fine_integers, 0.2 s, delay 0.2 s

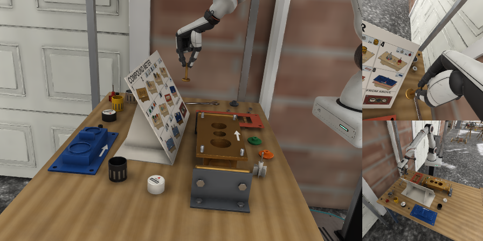R 671 -280 219, 1 -1 -100, 78 -62 1, 0, tips 21 53 176, 23 79 178, 9 64 90, -14 60 80, -31 60 72. Base. Camera 868 982 516, -13 -91 -40, -99 12 6
67141,-28011,21911,28164,13645,97,0,2123,5301,17619,2304,7910,17818,899,6449,8958,-1449,5999,7979,-3140,5959,7243,0,0,0

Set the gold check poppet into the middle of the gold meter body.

60612,-22794,22025,29758,10015,-127,0,2213,6268,17311,2453,6949,17495,894,6440,8928,-1472,5966,7969,-3085,5954,7226,0,-1,0
